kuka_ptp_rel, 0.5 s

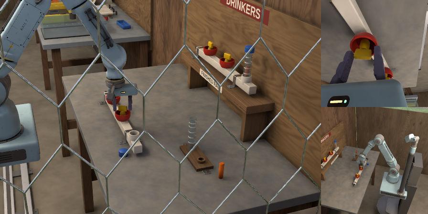R joints 7 28 1 123 -10 33 -92, 472 -47 91, 1 0 -100, -98 19 -1, 44. Torso joints 497. Base. Camera 151 -1421 787, 30 84 -44, 94 -33 1

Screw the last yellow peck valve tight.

PTP_REL {A1 14.53, A2 2.02, A3 15.81, A4 -2.23, A5 -16.49, A6 3.11, A7 -44.83}
